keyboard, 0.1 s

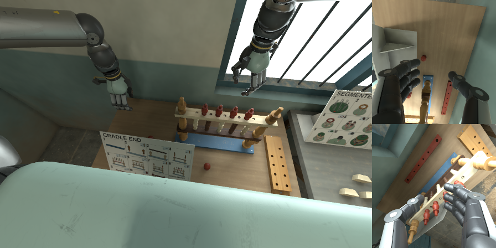R 213 396 399, 0 100 0, 61 0 -79, 39, tips 0 -29 145, 23 28 147, 0 28 146, -23 28 147. L -270 518 421, 0 100 0, 13 0 99, 59, tips 0 39 145, 23 -36 147, 0 -37 146, -23 -37 147. Base. Head 8 60. Camera 1542, 0 87 50, 100 0 0

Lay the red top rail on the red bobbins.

R> a3 w1 L> a3 f1 w1 x1 B 9 17 0.0
